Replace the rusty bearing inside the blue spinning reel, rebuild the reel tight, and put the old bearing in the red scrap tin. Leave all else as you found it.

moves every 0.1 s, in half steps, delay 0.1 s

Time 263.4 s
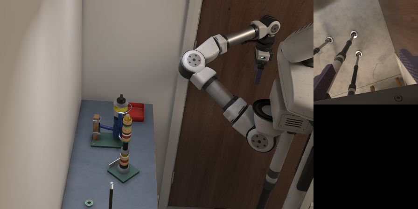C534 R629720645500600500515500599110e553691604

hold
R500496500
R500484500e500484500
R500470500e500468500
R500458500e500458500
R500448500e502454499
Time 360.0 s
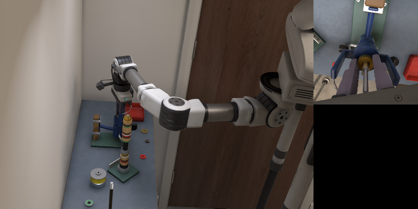C534 R491758610500600500452500588024e535696530

R500500500501396502500e498504501
R500500500500396500500
R498500501500394500500
R499500503499394503500
R499500503498396501500
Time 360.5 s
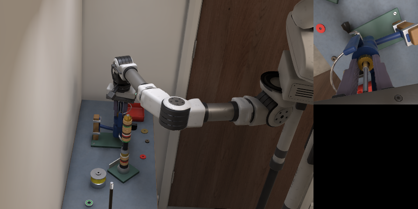C534 R491758610500600500400500509024e535695530

R498500501500396500500
R498498501501394502500
R498496501501402502500
R498494501501438502500
R498494501
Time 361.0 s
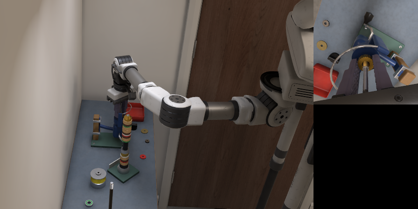C534 R491757610500600500432500427024e535693530

hold
hold
hold
R500478500
R500454500
R500434500
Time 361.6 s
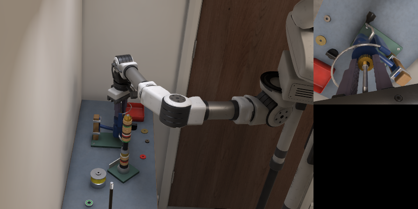C534 R491755610500600501435500424024e535692530

R500424500
R500418500
R502418499
R510428497499502498500
R519442493499506498500
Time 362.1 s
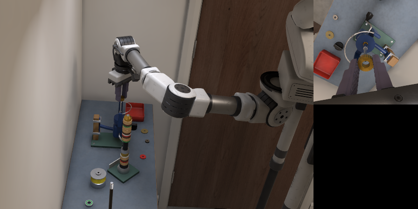C534 R491735610500600501435500424024e536682531

R537476489500512500500
R554516483500516500500
R564554480500520500500
R567580478499522498500
R564594480499520498500
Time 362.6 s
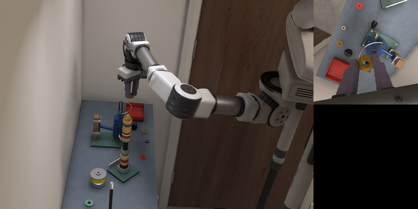C534 R502733606499600500426500433024e540680523

R557598484500516500500
R548602485502514499500
R542606486502514499500e506556479
R531610490500510500500e502560486
R520610495500506500500e498560496
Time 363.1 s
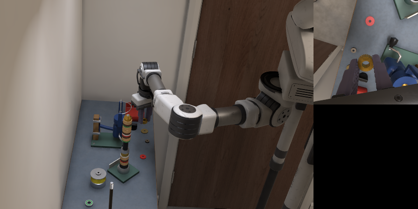C534 R516760601500600500416500445024e542693514

R510602497
R504594498
R500562500
R500536500
R500514500
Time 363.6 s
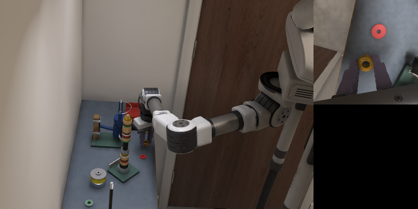C534 R519786601500600500415500447024e541706515

hold
hold
hold
hold
R500512500
R500522500
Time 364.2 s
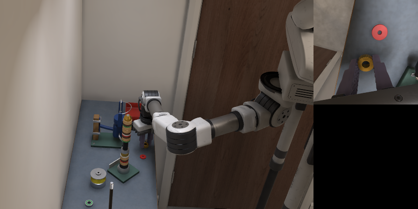C534 R519788601500600500415500447024e541707515

R500520500
R502512499500500500510
R502506499
hold
hold
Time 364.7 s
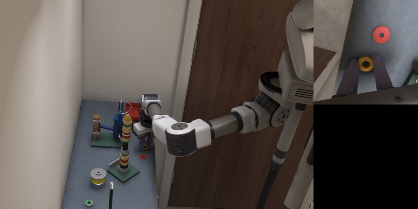C534 R519791601500600500415500447025e541709516

hold
hold
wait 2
R500478500500500500540
R500452500500500500540
R498416501500500500540
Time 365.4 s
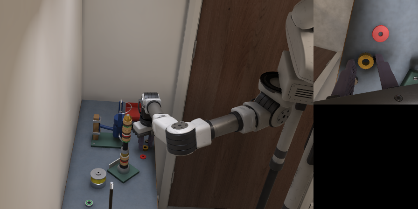C534 R519788601500600500415500447034e541708515

R498390501500500500540
R498378501499502498540
R496376500499506498540e505440497
R487378504500526500528e504448503
R477382507500548500500e501452511
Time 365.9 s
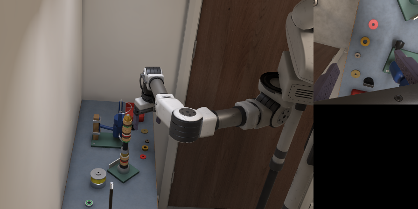C534 R518758601500600500413500451102e542693513

R467394509500568500500e496460520
R461408512500582500500e493470523
R458422514500586500500e488482530
R458434514500586500500
R460446513500586500500
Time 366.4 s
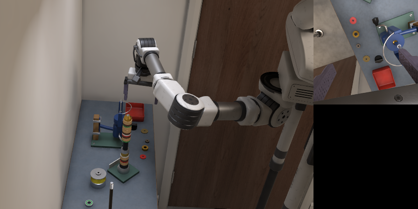C534 R509732604500600500401500517108e541684518

R460454513498586501500
R460464513498586501500
R460472513500586500500e492482530
R459486511500586500500e495480527
R461502512500586500500e493494526
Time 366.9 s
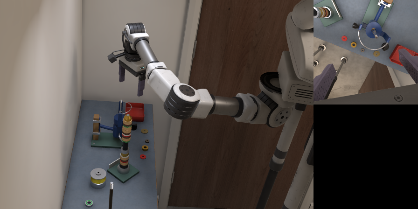C534 R498722607500600500444500583108e538681526

R465532510500578500500e488520521
R470564508500564500500e485540516
R480588505500540500500
R493594503501518502500
R500572500
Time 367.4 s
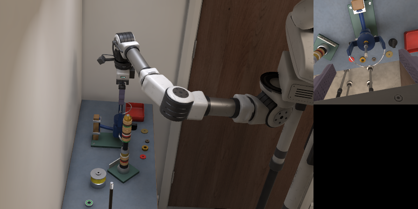C534 R491736610500600500496500600108e535687531

R502542499
R500516500500500500500
R500506500
hold
hold
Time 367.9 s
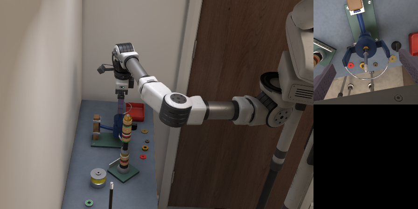C534 R491745610500600500497500600108e535692530

R503514501
R503528501
R500532500
R500526500
R502516499
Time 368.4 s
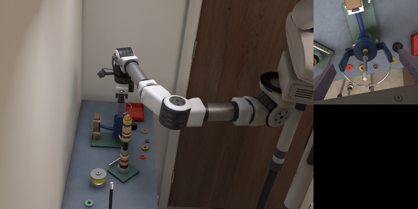C534 R491750610500600500497500600108e535694530

hold
hold
R498500501500500500460
R498500501500500500460
R500500500500500500460
hold
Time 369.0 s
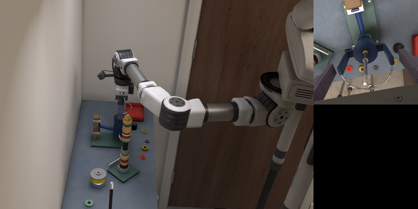C534 R491751610500600500497500600108e535695530

R500498500500500500460
R500498500500500500460
R500500500500500500490
R500500500500500500490
R500500500500500500490
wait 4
R500478500
